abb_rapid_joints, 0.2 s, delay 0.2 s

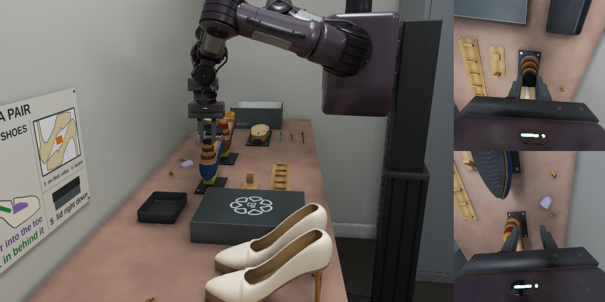R joints 117 14 -132 70 -66 36 -136, 602 -152 231, 0 0 -100, 99 17 0, 44. L joints 111 23 -117 97 -69 16 83, 492 88 182, 1 -1 -100, 98 18 0, 28. Torso joints 762. Base. Camera 30 1198 507, 32 -90 -29, -94 -33 -2
T_ROB_R: MoveAbsJ [117.2,14.4,-131.8,70.3,-65.9,35.9,-136.1], vmax, fine, tool0;
T_ROB_R: g_MoveTo 44.3;
T_ROB_L: MoveAbsJ [110.6,22.7,-116.6,96.7,-69.1,16.2,83.4], vmax, fine, tool0;
T_ROB_L: g_MoveTo 28.0;
Set_torso [762.2];
Set_base [0.0,0.0,0.0];

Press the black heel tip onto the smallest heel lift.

T_ROB_R: MoveAbsJ [117.2,14.5,-131.8,70.5,-65.9,35.7,-136.0], vmax, fine, tool0;
T_ROB_L: MoveAbsJ [110.8,22.2,-116.6,96.0,-69.7,17.0,83.1], vmax, fine, tool0;
T_ROB_L: g_MoveTo 47.0;
Set_base [0.1,0.1,0.0];
